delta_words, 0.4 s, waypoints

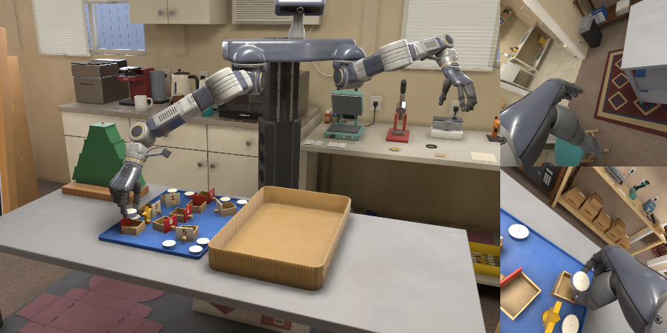R -363 553 1233, 0 100 0, -35 0 -94, 20, tips 15 23 124, 15 72 125, 6 44 66, -10 41 60, -21 40 54. L 735 293 1588, 0 100 0, -32 0 95, 96, tips 15 12 123, 21 -106 124, 4 -106 125, -13 -107 122, -28 -104 102. Base. Camera 629, 0 32 95, 100 0 0

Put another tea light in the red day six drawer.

R right 3 down 3 away 4 ccw 5 close 14t501506499i501494499m500500500r500500500l500499500 L right 1 tipaway 0 B500500500
